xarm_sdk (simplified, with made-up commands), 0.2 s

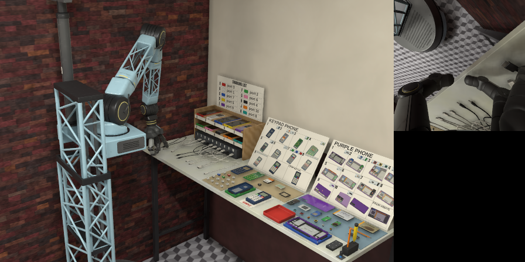R 470 300 19, 4 -19 -98, 76 64 -10, 21, tips 0 -23 158, 30 126 156, 0 21 160, -30 125 157. Camera -784 -1840 1063, 55 76 -34, 81 -58 1
arm.set_servo_cartesian([470.5, 300.3, 19.2, -174.5, 9.7, 131.3])
arm.set_gripper_position(115)
arm.move_thumb(0.0, -23.2, 158.0)
arm.move_index(30.3, 125.5, 156.2)
arm.move_middle(0.0, 20.6, 160.0)
arm.move_ring(-30.3, 124.5, 156.9)

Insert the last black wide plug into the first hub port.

arm.set_servo_cartesian([463.8, 281.3, 19.2, -174.3, 9.7, 131.2])
arm.move_thumb(0.0, -23.8, 158.2)
arm.move_index(30.3, 125.1, 156.6)
arm.move_middle(0.0, 20.5, 160.0)
arm.move_ring(-30.3, 125.2, 157.2)
